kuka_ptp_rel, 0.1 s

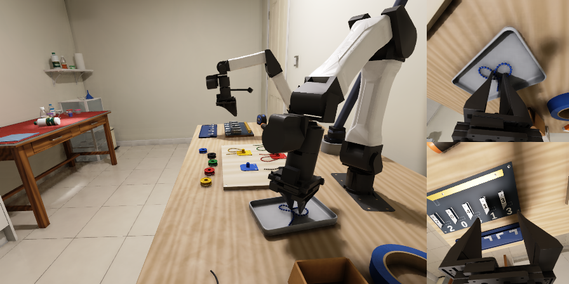R joints -1 29 71 85 87 0, 397 -297 916, -7 5 -100, 2 100 5, 75. L joints -35 -7 134 42 88 17, 253 414 820, 17 8 -98, -78 62 -8, 20. Camera 386 863 1127, 12 -95 -30, -99 -10 -5

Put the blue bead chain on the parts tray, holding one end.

; hold
